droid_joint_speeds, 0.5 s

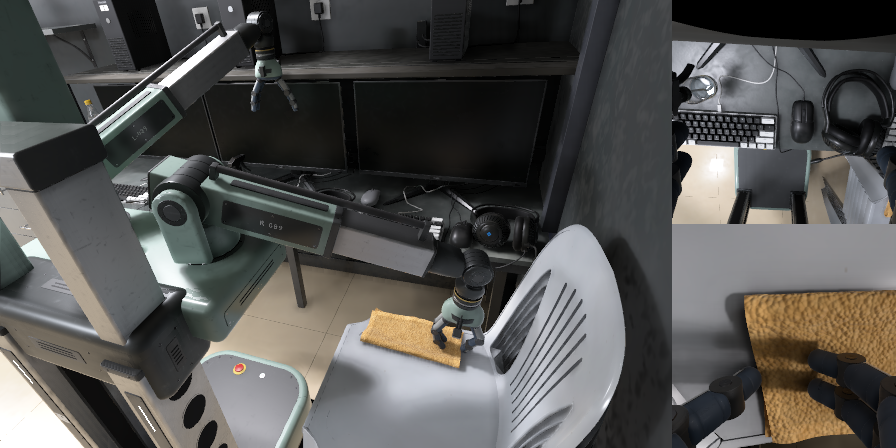R joints 77 71 173 2 -76 -164, 179 -691 675, 0 10 -100, 5 99 10, 32, tips 0 -25 145, 12 25 146, -12 24 147. L joints -20 111 248 0 -111 110, 634 -44 1112, 0 0 -100, 0 -100 0, 126, tips 0 75 145, 12 -74 147, -12 -74 147. Torso joints 603. Camera -469 -697 1433, 77 34 -54, 34 -93 -9

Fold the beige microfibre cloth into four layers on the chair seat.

[0.00, 0.00, 0.000, 0.00, 0.00, 0.00, 0.87, 0.000, 0.011, -0.001, 0.000, -0.011, 0.000, 0.000, -0.010, 0.000, 0.00, 0.00, 0.000, 0.00, 0.00, 0.00, 0.00, 0.000, 0.000, 0.000, 0.000, 0.000, 0.000, 0.000, 0.000, 0.000, 0.000]
